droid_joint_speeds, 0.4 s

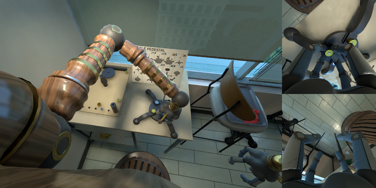R joints 107 89 -128 135 60 -65 -55, 304 -500 933, 0 0 -100, 0 100 0, 80, tips 0 -50 179, 50 0 179, 0 50 179, -50 0 179. L joints 11 86 -121 116 67 -73 42, 471 -37 926, 11 11 -99, -35 93 6, 26, tips 0 23 179, 23 0 179, 0 -22 179, -23 0 179. Torso joints 470. Base. Camera 102 18 1701, 52 17 -84, 31 -95 0

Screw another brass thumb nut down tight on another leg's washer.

[0.00, 0.00, 0.00, 0.00, 0.00, 0.00, 0.00, 0.59, 0.000, 0.000, 0.000, 0.000, 0.000, 0.000, 0.000, 0.000, 0.000, 0.000, 0.000, 0.000, -0.08, 0.12, -0.10, 0.00, 0.06, 0.15, -0.89, 0.96, 0.000, -0.033, -0.020, -0.049, 0.002, -0.030, 0.002, 0.050, -0.032, 0.047, 0.000, -0.030, -0.002, 0.000, 0.000, 0.000]
